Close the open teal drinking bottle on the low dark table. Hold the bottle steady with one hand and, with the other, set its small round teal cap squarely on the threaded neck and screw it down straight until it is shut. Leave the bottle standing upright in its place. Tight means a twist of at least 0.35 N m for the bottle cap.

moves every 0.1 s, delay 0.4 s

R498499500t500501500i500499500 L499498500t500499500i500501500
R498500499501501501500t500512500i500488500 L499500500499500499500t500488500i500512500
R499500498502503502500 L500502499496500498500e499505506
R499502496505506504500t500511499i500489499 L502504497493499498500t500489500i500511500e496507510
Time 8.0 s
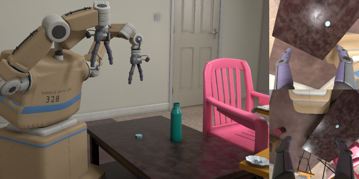C510 R464525572500600500546500589126t500426646i500574647e423487535 L503557663500600500454500411126t500575646i500426647e457484696

R498505495508509507500t500507499i500492499 L503505497492499497500t500493500i500511500e497511514
R499508495511514511500t500506500i500496500 L503507496490499496500t500494500i500511500e499518520
R501511496512518514500t500499501 L504510495488499495500t500495500i500511500
R503514497513520516500t500505502i500482501 L505511494487499495500t500494500i500511500
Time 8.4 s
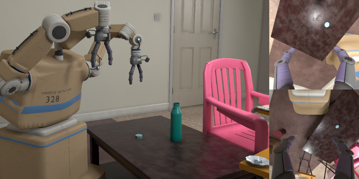C510 R464525572498600502549499587109t500437646i500563647e423488534 L503558662501600496454497411110t500564646i500437647e456485697

R504517499513523518500t500501500i500498500 L506511493487499495500t500493500i500510500
R506519501512524520500t500503500i500496500 L507511492488498496500t500492500i500504500
R507519502512524522500t500500499i500507499 L507512491488498496500t500492500i500504500
R508519503511523522500 L507512489489498496500t500496500i500500499
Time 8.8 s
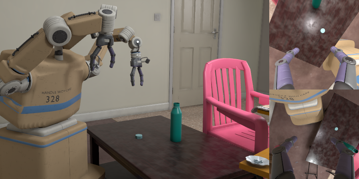C510 R465530570481595523570497571096t500441647i500555647e428492524 L506563660508597478455484412088t500555646i500451647e455497709

R508519503511524522500 L508511488490498496500t500495500i500516498
R508518503510523522500 L509510487491498497500t500499500i500501500
R509517502510522523500 L509510486491498497500t500498499
R510518503510522524500 L511510485492499497500t500499500
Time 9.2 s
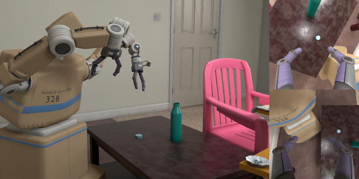C510 R468538572465580549589513543092t500444646i500554647e434503515 L509569655514591461456471415073t500546647i500457647e456511717

R510518503510521524500 L512509485493499498500
R511518503510521524500 L512508484494498499500t500499500
R511518503510520524500 L512507484495498499500
R511518503509519525500 L513505483496499499500
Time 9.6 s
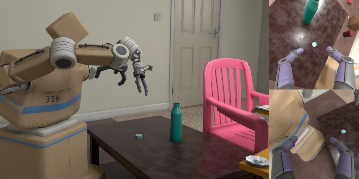C510 R472546574461558571590541516094t500444646i500555647e437514506 L514574649519584450457461419068t500544646i500459647e458519720

R512518503509519526500 L515505483497499499500
R512517503509519525500 L515504483498498500500e533535489
R512518503510518525500 L516503483
R513518503510518526500 L516501482501498500500
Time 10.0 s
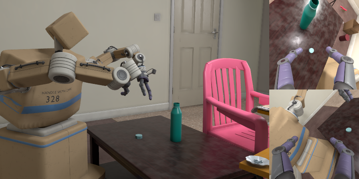C510 R477553576466536587574567501094t500444646i500555646e437523500 L519577643521581444458456421068t500543646i500458647e462523719

R513517503509517525500 L515501483502498501500e538527473
R512517502509517525500 L515499482504499501500e531507474
R512516502509516525500 L515497483505499500500e526491477
R512516503509515525500 L515495484507499500500e524483476
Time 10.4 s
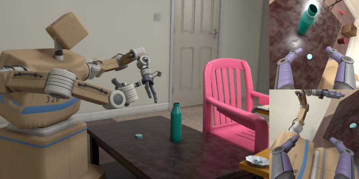C510 R484561578485510598537593496094t500444646i500555646e436539492 L528579635521579443460454421068t500543646i500458647e479540712

R513517503509515525500 L515493485508498501500e522475475
R513517503510516525500e495515498 L515491487510498501500e520467472
R513518502510516525500e490528497 L514490489512497501500e517463469
R513517502510515525500 L513489491513497500500e514461465
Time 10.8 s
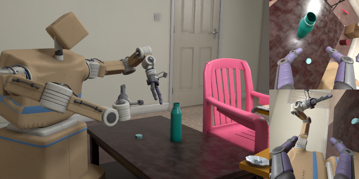C510 R491569579508495600500600505094t500444646i500555646e432550488 L534579627521584449462459417068t500543646i500458647e490538702

R512517501510515525500 L512488491514497499500e511462463
R512517502510515526500 L512488492514497499500e508463461
R512516502510515524500 L511488493514496499500e505467459
R512516503510515524500 L512487494513496498500e503470457
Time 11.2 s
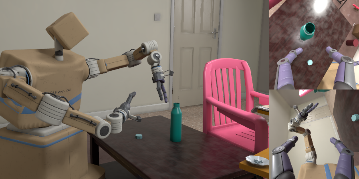C510 R497576580530489595470593521094t500444646i500555646e430558487 L540577623520590462465470411068t500543646i500458647e496527693

R512517502510515525500 L512488493513497497500e501475458
R511516501510515524500 L514490493509498497500e500482463
R510517501510516524500 L517494493e500489469
R510517501510516524500 L516500495e501496478
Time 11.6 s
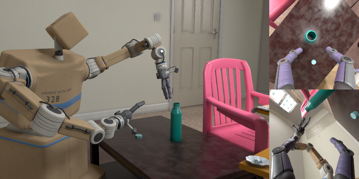C510 R504584581554491584445572543094t500444646i500555646e426567487 L546572621522596482469489405068t500543646i500458647e499512678

R510515501510516523500 L510506497e502501489
R508514501509515521500 L504509498
R507514500509515519500 L500508499
R505511499507513516500 L499506500
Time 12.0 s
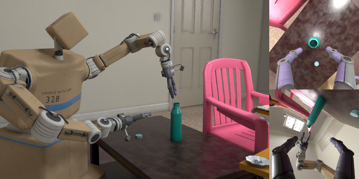C510 R509592581572503569436540565094t500444646i500555646e424574490 L553570618524597493472500404068t500543646i500458647e499503663

R504508499506510513500 L499504500
R502505500504507509500 L498502500
R501503500502505506500 L498501500
R500501500501503503500 L499500500
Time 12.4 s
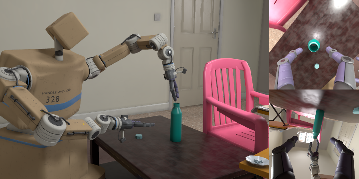C510 R513600581583518553445511582094t500444646i500555646e425578495 L555573618525597492472500404068t500543646i500458647e500504661

hold
R499498500
hold
hold
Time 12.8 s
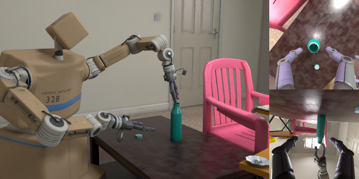C510 R514602580585526546452501588094t500444646i500555646e425580498 L555575618525596492471500404068t500543646i500458647e500505661

hold
hold
R499497500 L497497500
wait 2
R499498499
hold
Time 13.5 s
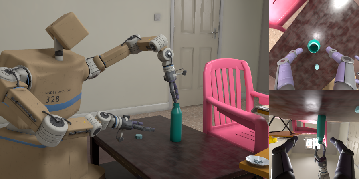C510 R514602581585526546453500588094t500444646i500555646e425580499 L555575618525597492471500404068t500543646i500458647e500505661

Lt500495500i500505500
L500503500
L501509501t500495500i500505500
L501513502t500495500i500505500
L500513501t500495500i500505500
L499510500t500495500i500505500
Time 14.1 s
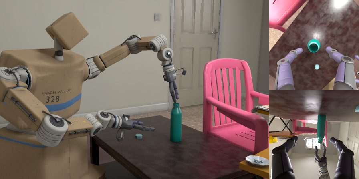C510 R514602580585526546453500588094t500444646i500555646e425580499 L555575618525596492471500404064t500540646i500460647e500505662

L499506500t500495500i500505500
L499503500t500495500i500505500
Lt500495500i500505500
Lt500495500i500505500
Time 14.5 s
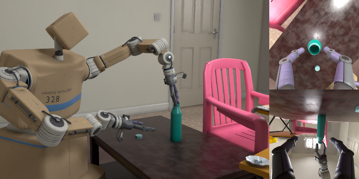C510 R514602580585526546453500588094t500444646i500555646e425580499 L556581618525597492472500404052t500534646i500465647e502508663

Lt500495500i500506500
Lt500495500i500506500
Lt500495500i500506500
Lt500495500i500506500
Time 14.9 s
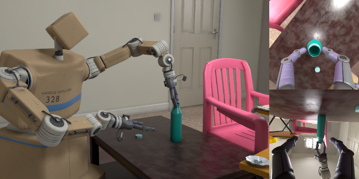C510 R514602580585526546453500588094t500444646i500555646e425580499 L556583618525597492471500404042t500529646i500470647e502509663

Lt500498499i500504499
Lt500492497i500513495
Lt500486494i500522491
Lt500483494i500524490
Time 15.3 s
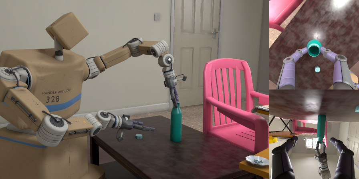C510 R514602580585526546453500588094t500444646i500555646e425580499 L556583618525596492471500404030t500523646i500476647e502509663

Lt500483494
hold
Li500524491
hold
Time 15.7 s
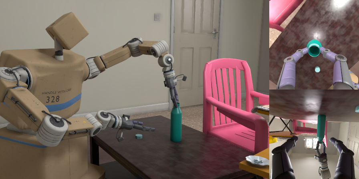C510 R514602580585526546453500588094t500444646i500555646e425580499 L556583618525597492471500404027t500522646i500478646e502509663

L498495500
L498493500
L495489496
L491487492
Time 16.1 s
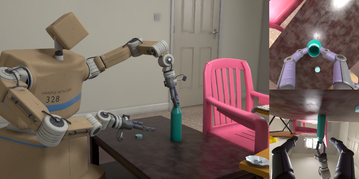C510 R514602580585526546453500588094t500444646i500555646e425580499 L556583618525596492471500404026t500521646i500478646e502509663

L484488484501502500500
L477492476501504500500
L470496470500506500500
L466498467500508500500e496490485
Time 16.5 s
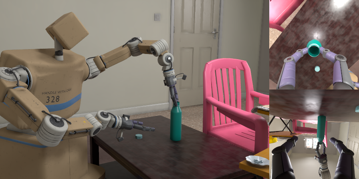C510 R514602580585526546453500588094t500444646i500555646e425580499 L555581618525596492471500404026t500521645i500478646e501507663

L466499466500509501500e495489482
L465498465500509501500e496492480
L465499466499509501500
R499498500 L465499468499509500500
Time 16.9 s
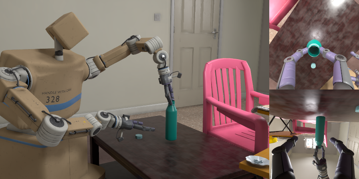C510 R514602580585526546453500588094t500444646i500555646e425580499 L545578607525596491465500406026t500521645i500478646e500503658

L466499473500509500500
L469499478500509500500
L472500483500509501500
L477503488500509501500
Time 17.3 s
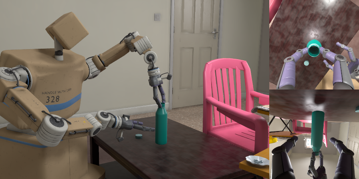C510 R514602580585526546453500588094t500444646i500555646e425580499 L532578594523597488455500411026t500521645i500478646e498501652

L485506493500509500500
L494509497499508500500
L498508500499506501500
L500504501
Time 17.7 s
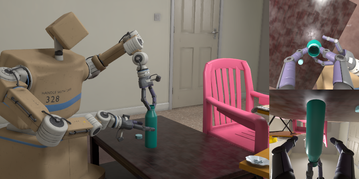C510 R514602580585526546453500588094t500444646i500555646e425580499 L518579583521597485442500419026t500521645i500478646e497500645

L499501500500501500500
hold
L499499500
hold
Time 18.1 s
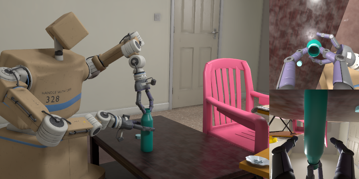C510 R514602580585526546453500588094t500444646i500555646e425580499 L515582582519597483434500425026t500521645i500478646e498501646

hold
hold
Rt500507500i500495500 L499498500t500491497i500514495
L499497500t500499500i500501500
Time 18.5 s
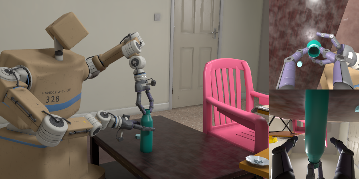C510 R514602580585526546453500588094t500444646i500555646e425580499 L516583582519597482433500425026t500521645i500479646e499502646

R498498500i500495500 L499495500t500502500i500498500
Rt500501500i500495500 L499492500t500504500i500496500
Ri500495500 L499487501500499499500t500509500i500492500
R499499501t500501500i500495500 L498482504501497500500t500521500i500479500
Rt500503500i500495500 L496476515501489501500t500520500
Rt500504500i500495500 L494473526501479502500e489483513
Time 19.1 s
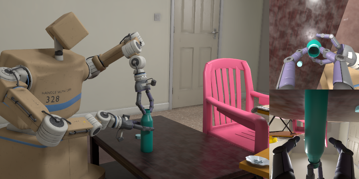C510 R514602580585526546453500588083t500451646i500551646e425580499 L516582582519597482433499425029t500522646i500477647e499502646

Ri500495500 L492481539502471503500t500505500e487481519
Rt500503500i500495500 L491495545502467503500e492490521
Ri500495500 L491510546502466504500e501503521
Rt500503500i500495500 L491522543502465504500e507511518
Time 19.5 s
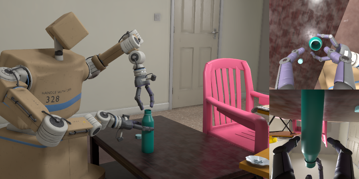C510 R514602581585526546453500588077t500452646i500545646e425580499 L515575584520597484439500421063t500541646i500461647e496498648

Rt500504500i500495500 L492532537501465504500e509514513
Rt500504500i500495500 L493539531500465504500e510515508
Rt500505500i500495500 L494542527500465504500e513520506
Rt500505500i500495500 L495543525499464504500e515526506
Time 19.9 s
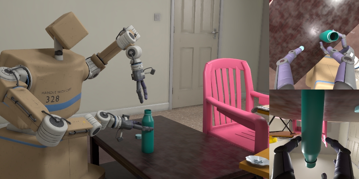C510 R514602581585526546453500588067t500456646i500539646e425580499 L511574605519598497487499401074t500546646i500455647e494495660

Rt500505500i500495500 L495544523498464504500e515529509
Rt500505499i500492499 L495544522498465503500
Rt500515497i500477494 L496542518498466502500
Rt500525493i500464487 L498538513497466502500
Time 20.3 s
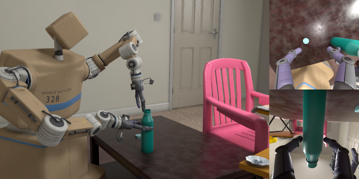C510 R514602581585526546453500588057t500460646i500534646e425580499 L509592618513599505538500407074t500546646i500455647e499503664

Rt500527492i500462485 L498531508496465502500
Rt500529492i500461485 L499522504496466501500
L500513501497466500500
Ri500461484 L499508500497467500500
